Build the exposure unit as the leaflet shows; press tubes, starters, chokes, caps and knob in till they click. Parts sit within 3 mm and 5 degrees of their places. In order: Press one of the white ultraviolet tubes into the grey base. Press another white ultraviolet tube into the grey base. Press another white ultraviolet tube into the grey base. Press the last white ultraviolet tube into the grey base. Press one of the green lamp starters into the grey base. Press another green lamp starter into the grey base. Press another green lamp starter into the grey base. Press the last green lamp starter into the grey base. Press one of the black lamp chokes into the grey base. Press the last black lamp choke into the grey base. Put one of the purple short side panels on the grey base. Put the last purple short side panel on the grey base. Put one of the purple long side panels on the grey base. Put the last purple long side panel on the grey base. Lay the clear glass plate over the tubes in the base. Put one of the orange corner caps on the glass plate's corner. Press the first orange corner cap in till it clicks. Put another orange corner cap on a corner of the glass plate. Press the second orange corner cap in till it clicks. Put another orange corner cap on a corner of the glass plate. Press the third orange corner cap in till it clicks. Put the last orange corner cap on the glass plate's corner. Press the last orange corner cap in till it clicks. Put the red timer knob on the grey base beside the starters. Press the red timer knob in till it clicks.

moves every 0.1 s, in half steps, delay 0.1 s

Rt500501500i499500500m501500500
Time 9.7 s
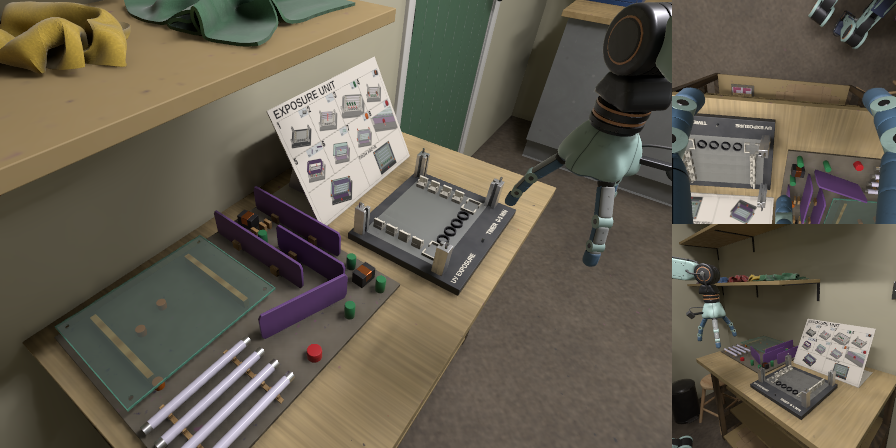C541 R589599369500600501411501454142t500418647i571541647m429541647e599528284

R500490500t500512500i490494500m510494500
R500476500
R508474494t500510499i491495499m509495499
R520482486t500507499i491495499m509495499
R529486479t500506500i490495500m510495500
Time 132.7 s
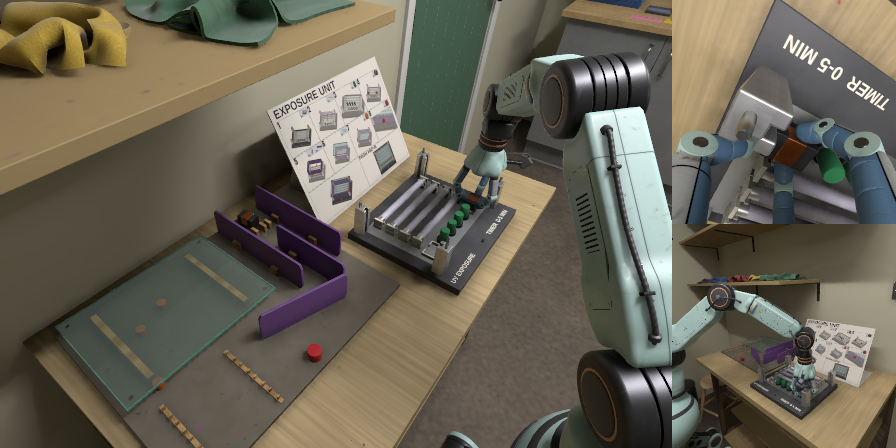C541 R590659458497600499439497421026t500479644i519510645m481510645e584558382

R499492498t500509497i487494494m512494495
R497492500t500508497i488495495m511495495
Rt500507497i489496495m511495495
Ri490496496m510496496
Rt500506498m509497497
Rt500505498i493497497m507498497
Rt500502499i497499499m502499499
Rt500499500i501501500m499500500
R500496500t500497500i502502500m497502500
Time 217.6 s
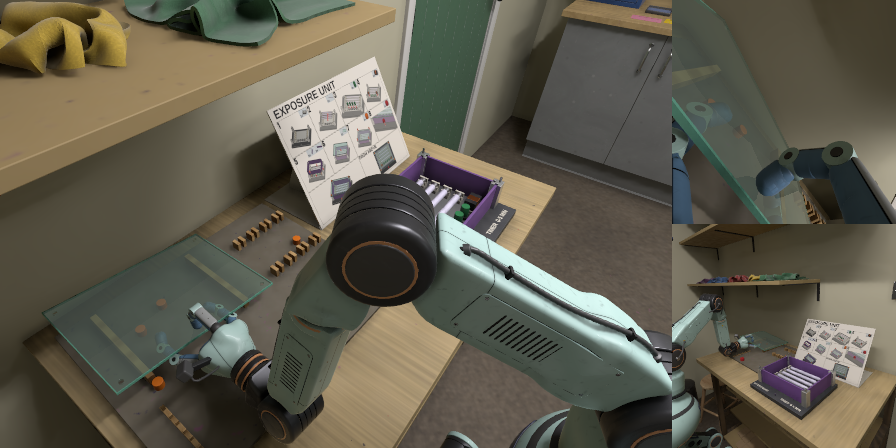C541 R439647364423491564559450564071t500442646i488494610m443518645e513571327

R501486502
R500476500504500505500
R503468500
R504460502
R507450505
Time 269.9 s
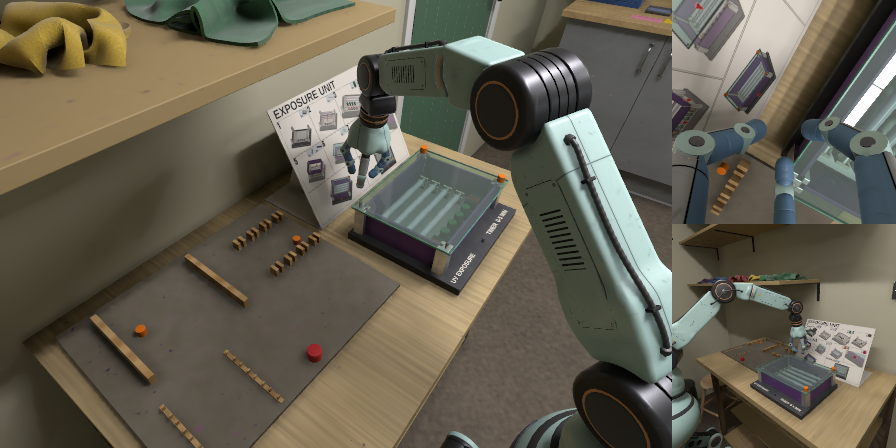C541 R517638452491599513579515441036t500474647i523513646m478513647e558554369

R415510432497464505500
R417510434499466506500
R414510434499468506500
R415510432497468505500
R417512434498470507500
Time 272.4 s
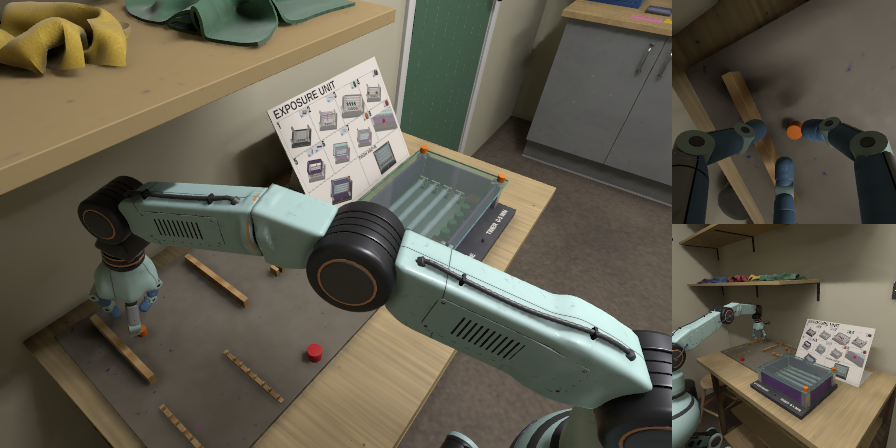C541 R412655367477597502597523495036t500474647i523513646m478513647e509589339

hold
R497514500
R497526500
R500534500
R500530500
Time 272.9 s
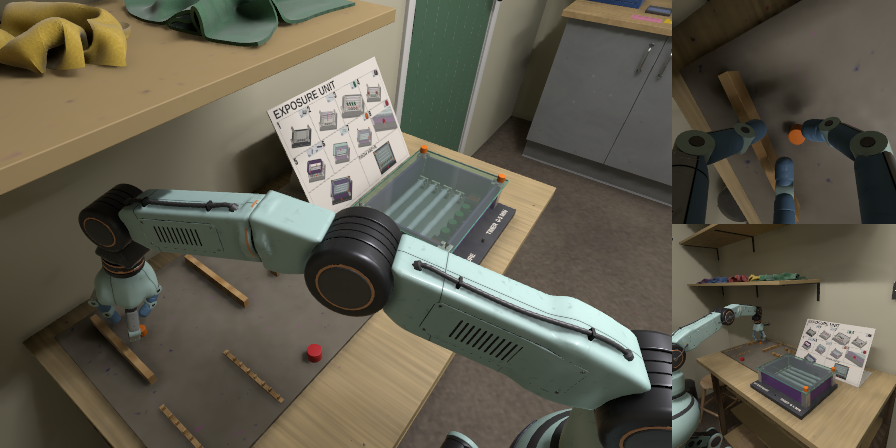C541 R411659367477597502597523495036t500474647i523513646m478513647e508591339

R500526500
R500520500
R500512500
hold
hold
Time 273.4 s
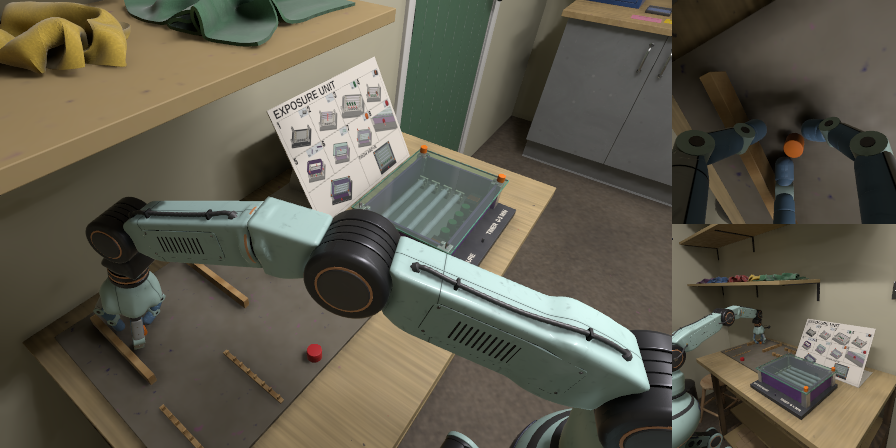C541 R411664367477597502597523495036t500474647i523513646m478513647e508592339

Ri497498501m499500500
Ri493496497
Ri493496497m502498500
Ri493496497m503498501
Ri493496497
Ri494496497
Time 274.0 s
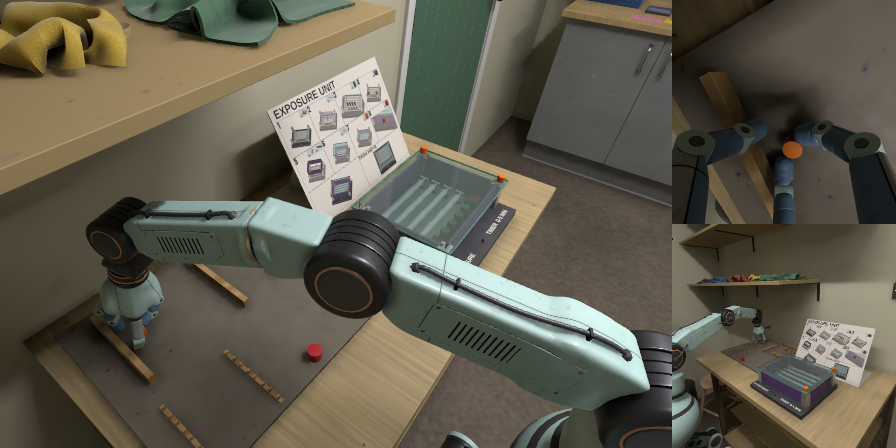C541 R411664367477597501597523495031t500474647i516510644m478512647e508592339

Ri494496496
Ri494496496
Ri493497496
Ri493498496
Ri492500496
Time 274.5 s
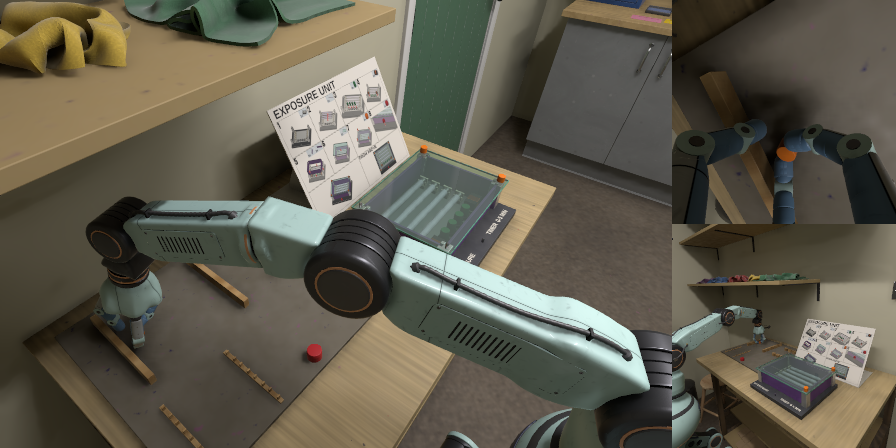C541 R411664367477597501597523495023t500474647i509503640m479511648e508592339

Ri492501496
Ri492501496
hold
hold
R499496498
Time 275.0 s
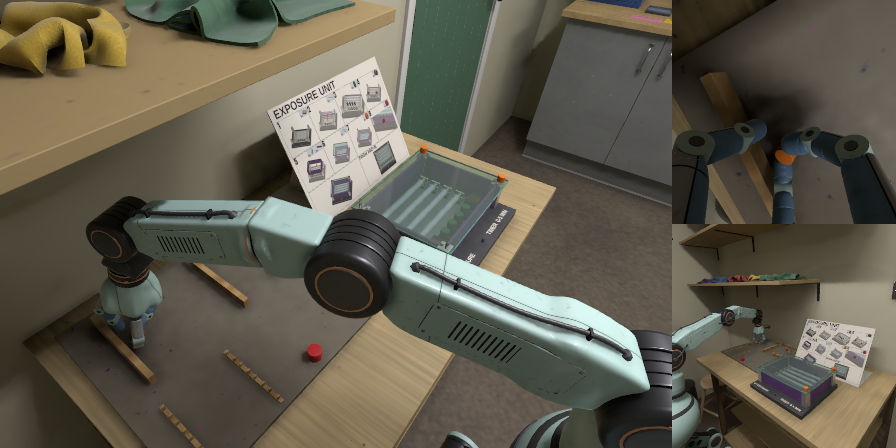C541 R411664367477597502597523495022t500474647i506503638m478511648e508592339

R500488500502498499500
R506488501502492496500i495500497m505499498
R515490503502484496500m505498498
R530490509502476493500i497501499
R548486514504470492500m504499499
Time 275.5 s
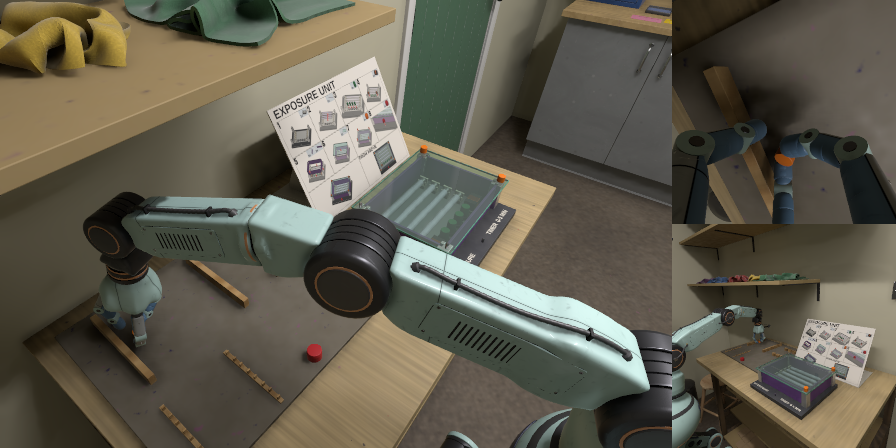C541 R413662367479598501598521502023t500474647i504503637m476513648e508591339

R568486519504466492500
R580484522502464490500i496501498m503499499
R587482524501464489500
R591482526501464489500
R591484526501466492500
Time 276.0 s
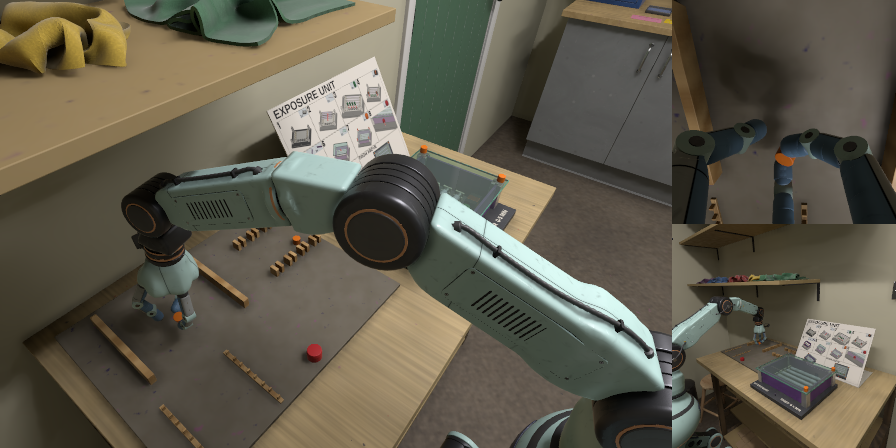C541 R429658372486599499594514530023t500474647i504503638m476513648e517573342

R594484526500464490500
R597484526500464490500
R597486526500466490500
R601484528500464490500
R601484528497464490500
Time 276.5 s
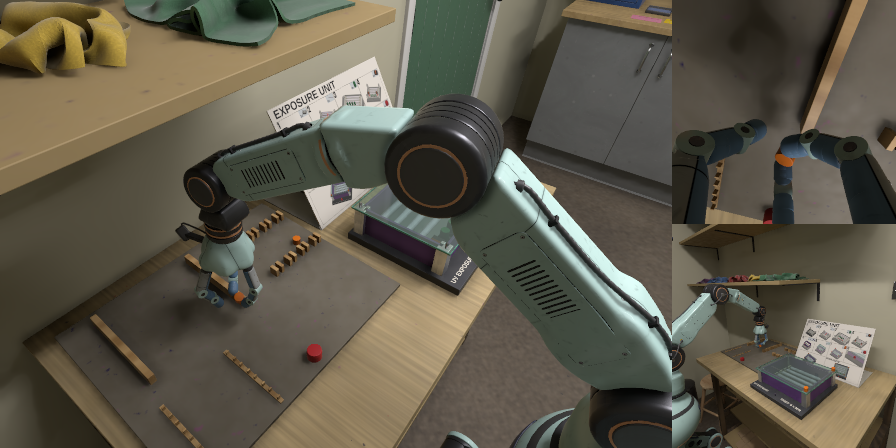C541 R458654379496600496578506562024t500474647i504503638m475513648e531556345

R601486528497464490500
R601486528495462491500
R597486526495462491500
R594488526495464491500
R597488526495462491500
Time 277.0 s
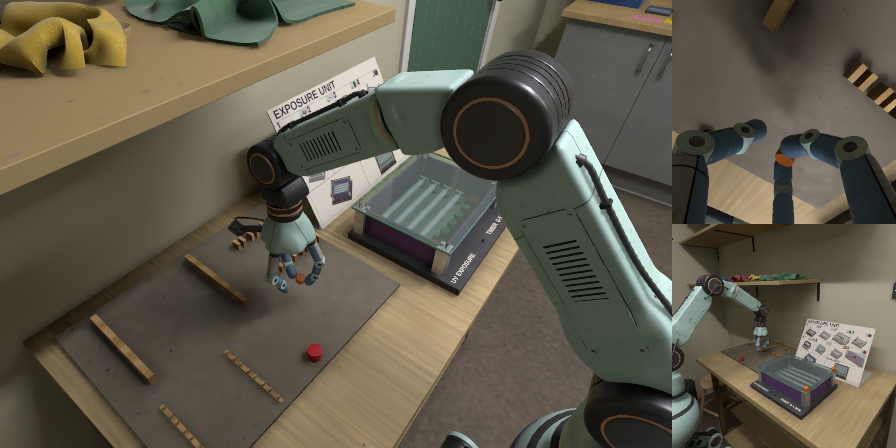C541 R486650386505600493552503585024t500474647i504503638m475513648e544546346

R601486525492462491500
R601486525492464491500
R600486524492464491500
R599486522492464494500
R596486522492464494500
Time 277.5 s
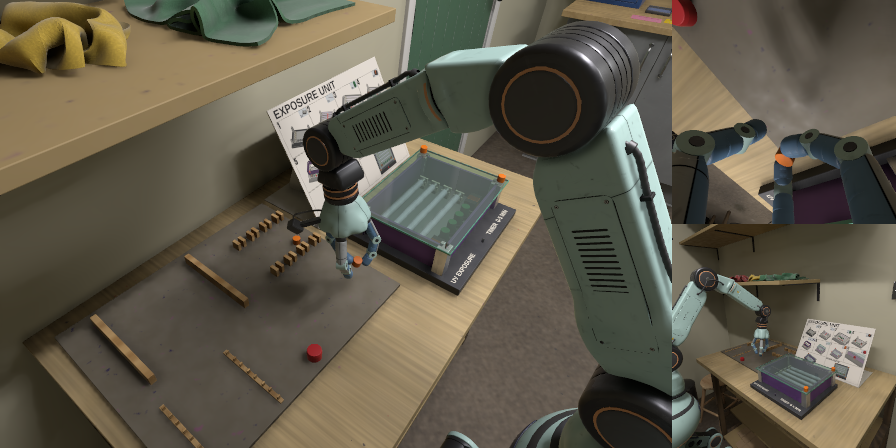C541 R514646393515598491521506598024t500474647i504503638m475513648e555539345

R595486520491464492500
R591486518488466492500
R592486520489466493500
R589486517489466493500
R582486515489464493500
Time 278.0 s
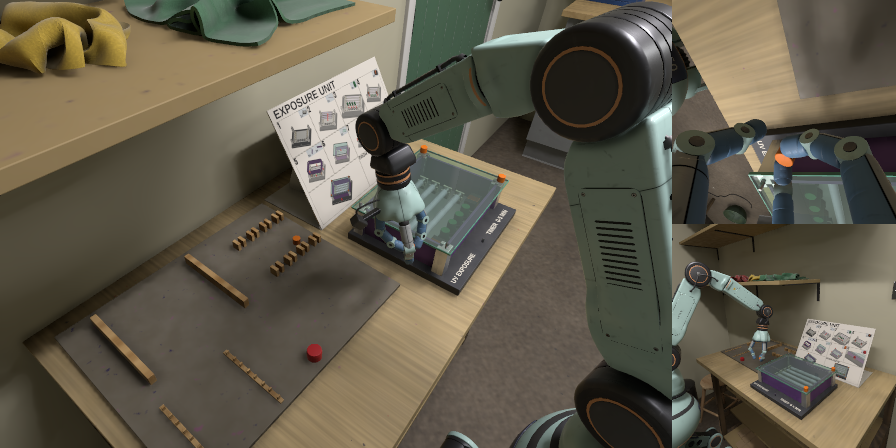C541 R540643398524596488488515598024t500474647i504503638m475513648e563535344

R568490514489466493500
R550494510489472493500
R534496506491478495500
R518498503492484496500
R508500501496488498500
